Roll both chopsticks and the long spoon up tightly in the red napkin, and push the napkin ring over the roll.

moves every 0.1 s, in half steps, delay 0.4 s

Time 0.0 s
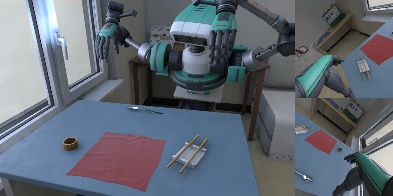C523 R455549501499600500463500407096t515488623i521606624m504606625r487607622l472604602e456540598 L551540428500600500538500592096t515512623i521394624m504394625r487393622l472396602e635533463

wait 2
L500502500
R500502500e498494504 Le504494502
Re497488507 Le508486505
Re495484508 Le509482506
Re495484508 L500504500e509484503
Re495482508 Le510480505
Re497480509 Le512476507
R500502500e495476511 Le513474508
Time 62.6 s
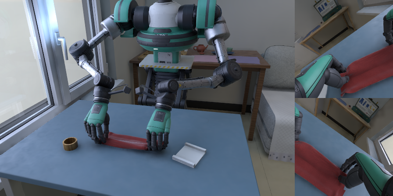C523 R452615427505600499470501405012t515528624i521553625m504558627r487548622l473550610e414551524 L498615413490599503530501595002t516467625i522449626m504451625r487453622l472452609e583571480

R502448499475500507500t501508499i500498500m501494498l500499500 L496446501478500508500
R502446499473500508500t501505499i500498499r500499500 L498446501476500509500
R501448497471500509500t501505499i500497499m500498500 L499448498471500509500
R499452496467500510500t501506499i499496499m500497500l500499500 L500452494467500510500
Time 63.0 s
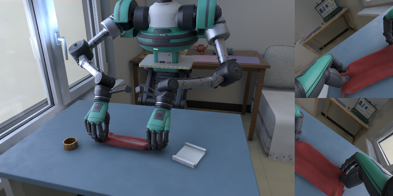C523 R452612426503600493470494405002t515534623i521551624m504552625r487548622l473550610e413551526 L497611413488599496530507595000t515466625i521450626m504451625r487453622l472452609e585571481

R498452494466500511500t501507498i499495499m500497499e491500521 L498454494467500510500
R499458498467500510500t501508498i499494498m500497499e492500518 L497456499467500510500
R503476507479500506500t501510497i500492497m500497499 L501476508479500506500
R507500519t501511496 L507500519
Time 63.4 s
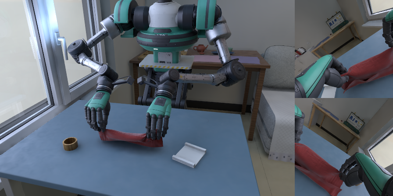C523 R452600425496596471472471409000t516537623i521551624m504550624r487547622l472549610e410551531 L497600412481595476528529591000t515466625i521451625m504451625r487453622l472452609e590572484

R508518527502500499500t501513496i499491497m500497499 L510516526
R510528533506500498500 L509528531506500498500
R511530534507500497500i499490497 L510530533507500497500
R510528533509500496500t502514495m501496499 L511530534509500496500e517500511
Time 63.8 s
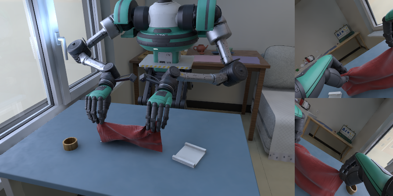C523 R452595426492589456473455415000t515538623i521550625m504547624r487547622l472549610e409552535 L497594413477589461527544586000t515466625i521451625m504451625r487453622l472452609e593573487

R509528531516500496500i500489496 L510528533516502496500
R509526529521500494500 L509526529521500494500
R508524527531500491500t501515495m500495498 L508524527531500491500
R507522525536500488500i498489496 L507522525538500488500
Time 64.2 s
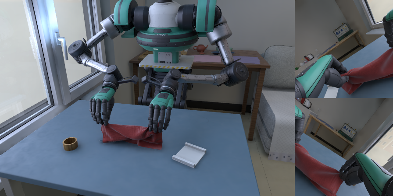C523 R455601433493592461473460412000t515538623i521550625m504547624r487547622l472549610e409553538 L499601420479591466527539588000t515466625i521451625m504451625r487453622l472452609e596575491

R508518521540500487500 L507518519540500487500
R504516516543500488500t501516494 L506516517540500487500
R502514512544500488500e506484464 L504514516544500486500
R504514511544500488500 L502514512546500485500
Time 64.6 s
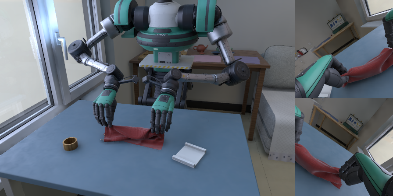C523 R457607440500598481471481406000t516538624i523549625m504546625r487547622l472549610e408552537 L501606427485598486529518594000t515466625i521451625m504451625r487453622l472452609e595574489

R503512507544500486500 L503512507546500487500
R502512506546500485500 L502510506546500487500
R501510504546500487500 L501508504546500485500
R501510504546500487500 L501508504544500486500
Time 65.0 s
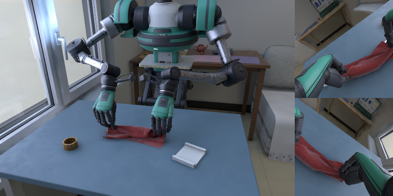C523 R458610444509599513470515406000t516539624i524550625m504546625r487547622l472549610e410549530 L503610431495598518529484594000t515466625i521451625m504451625r487453622l472452609e588573484

R501508502546500485500 L501508502544500486500
R501510502544500486500 L501510502546500485500
R500510500544500488500i496488495 L499510503546500485500e444464465
R500510500543500488500 L499508503543500488500e452456463
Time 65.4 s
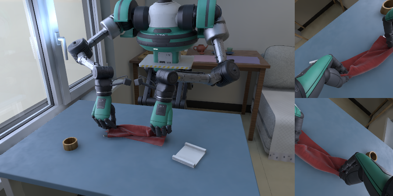C523 R459613447519587546474549417000t516539623i524550626m504546625r487547622l472549610e415549521 L504612434505586550526450583000t515466625i521451625m504451625r487453622l472452609e578569478

R500506500525500493500 L502504499525500493500e472470476
hold
hold
hold
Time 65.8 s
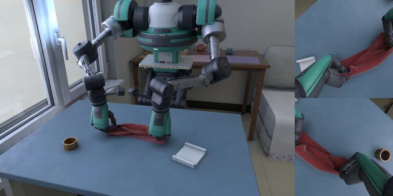C523 R459614448528564571481577439000t516539623i522550626m504546625r487547622l472549610e426549509 L504613435513564576520423561000t515466625i521451625m504451625r487453622l472452609e566562470

R498500501500500500500
R500500500
hold
hold
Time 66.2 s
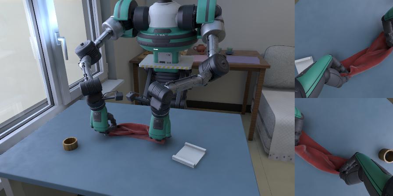C523 R459614448528562573481579441000t515539623i521550626m504546625r487547622l472549610e427549508 L504613435514561578519421558000t515466625i521451625m504451625r487453622l472452609e565561469

hold
R500498500t501513496i499489496m501497498r500501500l500501500 Li499505498r500499500l500499500
R500496500t501508498i499495498m500502499r500504500l500504500 L502498499t501494498i500500499m500498500r500496500l499495500e504492494
Rt500498500i499507500m500511500r500511501l499510500 L502496499t500499500i500488502m500491501r500490500l499490500
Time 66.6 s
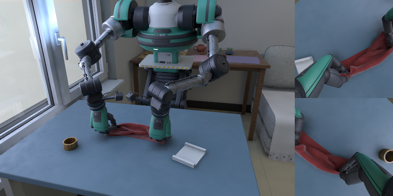C523 R459614448528562573482579441000t515539623i521550626m504546625r487547622l472549610e427549508 L504613435514561578519421559000t515466625i521451625m504451625r487453622l472452609e565561469

R500496500t499500501i499505500m500507500r500507500l501504499 L500494500t500497500i500493501m500493501r500492500l500493500
R501496502t500494501i499510499m500512500r500508500l500508500 L498496501t500504500i499489499m500489500r501492499l500491500
R500496500t500496501i500506499m500507501r500503499 L500496500t500501500i500498499m500497500r500496500l501496500
R500496500t500492500i500508500m500513500r500508500l500507500 L500496500t500506500i500494499m500493500r500492500l501493500
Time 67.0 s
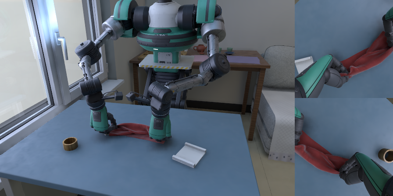C523 R459613448528562573481579441000t515539624i522552626m504550625r487551622l472553610e427549508 L504613435514561578519421559001t515464624i521448625m504449625r487449622l472447609e565560469

Rt500492500i500509501m500514501r500508500l500508500 L500496500t500506500i500494500m500494500r500492500l500492500
Ri500507501m500514501l500508500 Lr500493500l500493500
Rm500511501
Lm501497500
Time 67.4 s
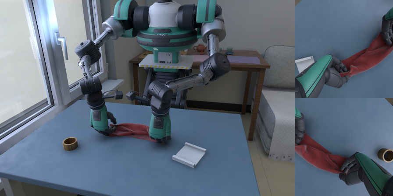C523 R459612448528562573481579441010t515534624i521560625m504559624r487559622l472561609e427548508 L504613435514561578519421559011t515466624i521440625m504440625r487440622l472439609e565560469

hold
Rm500508502
Ri500499500m500507503 Lm500497501
hold
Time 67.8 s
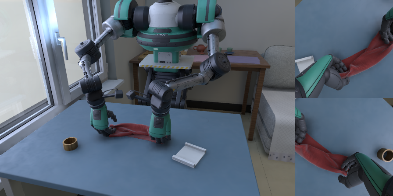C523 R459612448528562573481578441024t515528624i521566626m504567624r487566622l472568609e427548508 L504612435514561578519421559021t515472624i521434625m504436625r487434621l472432609e565560469

Rm500507503
Lm500496501
R498504501 Lm500496502
R489500498m500506502 L507498491
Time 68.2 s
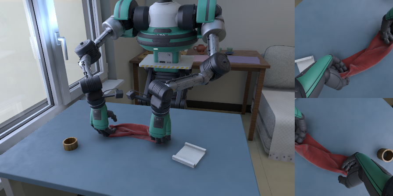C523 R459612448528562573481578441024t515528624i521566626m504567625r487566622l472568609e427548508 L504612435514561578519421559022t515472624i521434625m504435625r487434621l472432609e565560469

R474498495 L516494479m499496502l500499500
R465494492 L522490473
R464488490t500499500i500501500r500502500l500501500 L524486474t500501500i500499500m499497500r500499500
R469478492t500494500i500507500m499508500r500507500l500507500 L519478478t500507500i500493500m500495499r500493500l500493500
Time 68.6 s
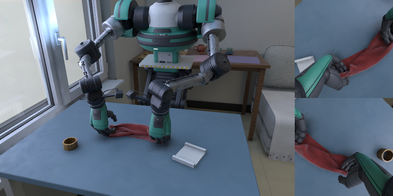C523 R459612448528562573481578441024t515528624i521565626m504568626r487566622l472568609e427548508 L505612435514561578519421559023t515472624i521434625m504434626r487434621l472432609e566559468

R478470493t500499500i500502500m500498499r500502500l500501500 L514470482t500502500i500498500m500501499r500498500l500499500
R488470496488500502500t500494500i500506500m500500499r500505500l500505500 L509470490489498504500t500506500i500495500m501498499r500495500l500495500
R496474500472502506500t500499500i500501500m500495499r500501500l500501500 L507474495472498511500t500501500i500499500m500501499r500499500l500499500
R500476504460502508500t500493500i500507500m500503499r500507500l500507500e438494557 L505478502460500513500t500507500i500493500m500494500r500494500l500493500
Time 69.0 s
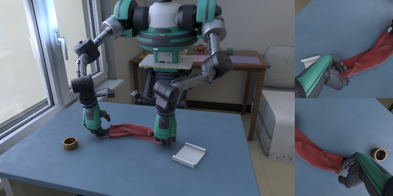C523 R452609446529562573482579441029t515526624i521567626m504574627r487568622l472570609e426546508 L509609429514561578519421559027t515473624i521433625m503430626r487432622l472430609e567557466

R505478507455502511500t500499500i500500499m500499500r501500500l500501500 L504478505454500515500t500501500i500499500m500499500r500499500l500499500
R507480506452502509500t500495500i500505500m500505500r500505500l500505500 L503482507454500515500t500506500i500495500m500494500r500495500l500495500
R509484507452502509500t501500500i500500499m500500499r500500499l501500500 L501486508455500517500t500501500i500500501m500499500r500499500l501500500
R511488507454502509500t500494500i500506500m500506499r500506500l500506500 L501488508455500517500t500506500i500494500m500494500r500494500l500494500
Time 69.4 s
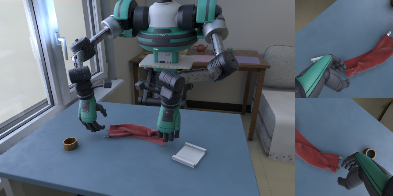C523 R450604445526575561478566428035t515522624i521572626m504572626r487572622l472574610e417544515 L511604427509575566523434572035t515478624i521428625m504428625r487427622l472426610e576560468

R511490507454502509500t500499500i500501500m500500499r500501500l500501500 L501490508455498517500t501501500i500499500m500499500r500499500l500499500
R509490507454502509500t500494500i500506500m500506500r500506500l500505500 L501492508454498515500t501506500i500494500m500494500r500494500l500494500
R510492509454502509500t500494500i500506500m500506500r500506500l500505500 L501492508454500515500t500506500i500495500m500495500r500495500l500495500
R508494505466502506500 L500494506468500512500
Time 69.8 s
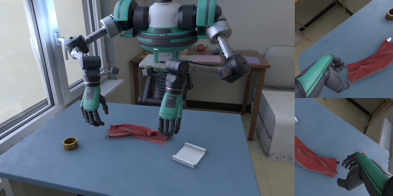C523 R451601445520593530473534410041t515519625i521575625m504575625r487576621l473578610e408544529 L511601427498593536529466590043t514482624i521424626m504424625r487424622l473422610e591564475

L500498504487500505500t500503500
hold
hold
R505504496501494502500t500502500i500499500m500499501r500499500
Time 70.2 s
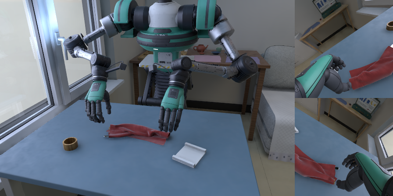C523 R453599445514599498470502405055t515512625i521582625m504582625r487583622l472585610e404545540 L510599428487599506530498595055t515489624i521418626m504418625r487417622l472415610e601567483

R509508495500488504500t500504499m500500501r500494500l500495500
R511512494500486506500t501509499i500496500m500498500
R510514492502488506500t500505500i500495500m500495500r500496500l500498499
R510512492502488506500t500504500i500495500r500496500l500497499
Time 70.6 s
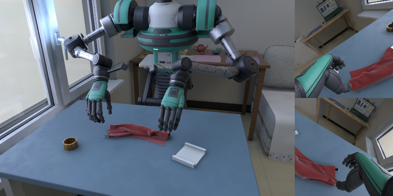C523 R453600444513599498471502404057t515511625i521583625m504583625r487583622l472585610e404545539 L510599428487599505530499595057t515489624i521417625m504417625r487417622l472415610e601567483

R510512492500486504500t500503501i500495500m500495500r500495500l500496500
R511512494500486504500i500495500m500495500r500495500l500494500
R511510494500488506500t500503500i500495500m500495500r500495500l500494500
R510510492500488506500t500504500i500495500m500495500r500495500l500495500
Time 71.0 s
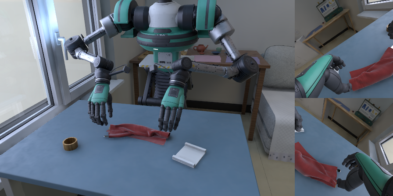C523 R455603443509600500481502402045t515518624i521578625m504579625r487578622l472581609e405547537 L510599428487599505530499595057t515489624i521417625m504417625r487417622l472415610e601567483

R510512492500486506500t500504500i500496500m500495500r500495500l500495500
R510514492500486506500t500504500i500496500m500495500r500495500l500495500
R510516492501488504500t500504500i500496500m500495500r500496500l500495500
R509518495501492504500t500505500i500496500m500495500e505500490
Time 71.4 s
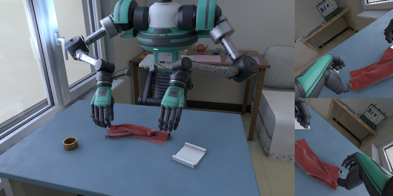C523 R457605441505600501491501400036t515522624i521572625m504573625r487571622l472573609e406547535 L510599428487599505530499595057t515489624i521417625m504417625r487417622l472415610e601567483

R506522498499494503500t500502500i500499500m500499500
R502526499t500508498i500496499m500498499
R500530500t500502500i500499500m500499500
R500518500t500507498i500497499m500497499
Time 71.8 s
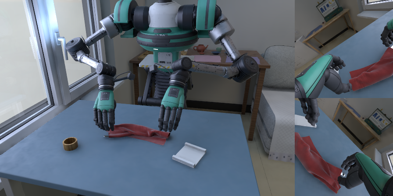C523 R459609440501600502500502400026t515526625i521567625m504567625r487566622l472568609e408548532 L510599428487599505530499595057t515489624i521417625m504417625r487417622l472415610e601567483

Rt499498501i500500501m500499501
R500500500
hold
Rt500498500
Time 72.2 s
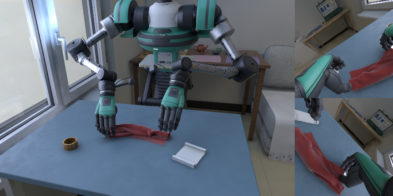C523 R459614440500600501501501400019t516531624i521565625m504565625r487566622l472567609e409550532 L510599428487599505530499595057t515489624i521417625m504417625r487417622l472415610e601567483

hold
R499502503496500500500
R499504503489500500500m500500499
R501506502
R503506501
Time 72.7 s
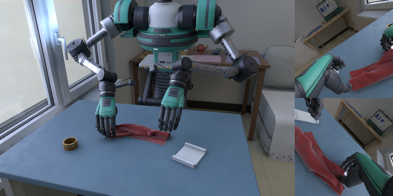C523 R459614439500600501501501400020t515529624i521565626m504565626r487566622l472567609e409550532 L510599428487599505530499595057t515489624i521417625m504417625r487417622l472415610e601567483

R502506499
R500506500
R500506500m500501501
R498506501
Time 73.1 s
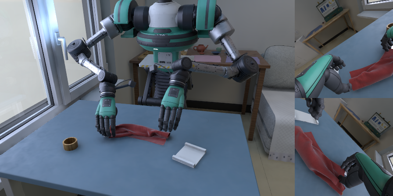C523 R459616440500600496501496400021t515529624i521565626m504564625r487566622l472567609e409551534 L510599428487599505530499595057t515489624i521417625m504417625r487417622l472415610e601567483

hold
hold
Ri500500499m500502501
Rm500503501
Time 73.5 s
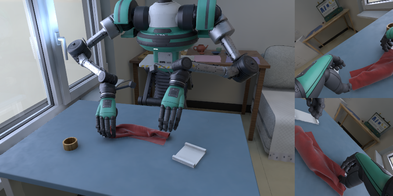C523 R459616439501600496501496400020t515529624i521565626m504563625r487566622l472567609e409551534 L510599428487599505530499595057t515489624i521417625m504417625r487417622l472415610e601567483

Rt500502500i500496499m500499501r500497500l501497500
Rt500504500i500497500m500496500r500495500l501495500
Rm500495500r500495500l500495500
Rt500504500i500497501m500495500r500495500l500495500
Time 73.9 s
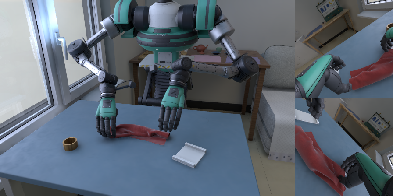C523 R459616439501600496501496400020t515529624i521565625m504564625r487566622l472567609e409551534 L510599428487599505530499595057t515489624i521417625m504417625r487417622l472415610e601567483

R500506500t500504500i500497500m500495500r500495500l500495500
Ri500496500m500495500r500495500l500495500
Rt500504500i500495500m500495500r500495500l500495500
Rt500504500m500495500r500494500l500495500
